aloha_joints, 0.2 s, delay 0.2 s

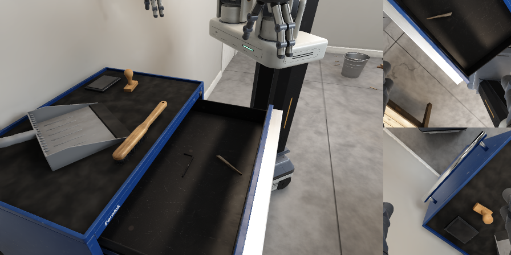R joints -21 115 156 0 -115 -69, 538 18 351, 0 0 -100, 0 100 0, 126, tips 0 -75 146, 12 74 147, -12 74 147. L joints 45 116 144 0 -115 45, 413 530 350, 0 0 -100, 0 -100 0, 126, tips 0 75 145, 12 -74 147, -12 -74 147. Torso joints 693. Camera 814 1002 534, -32 -74 -59, -91 41 -2
[0.781, 2.018, 0.144, 0.000, -2.011, 0.789, 1.00, 0.000, 0.075, 0.145, 0.012, -0.074, 0.147, -0.012, -0.074, 0.147, -0.367, 2.010, 0.156, 0.001, -2.009, -1.203, 1.00, 0.000, -0.075, 0.146, 0.012, 0.074, 0.147, -0.012, 0.074, 0.147, 0.693]

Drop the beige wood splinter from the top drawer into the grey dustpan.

[0.762, 1.931, 0.140, 0.001, -1.926, 0.596, 0.83, 0.000, 0.061, 0.146, 0.012, -0.060, 0.147, -0.012, -0.060, 0.147, -0.367, 2.010, 0.156, 0.001, -2.009, -1.203, 1.00, 0.000, -0.075, 0.146, 0.012, 0.074, 0.147, -0.012, 0.074, 0.147, 0.693]
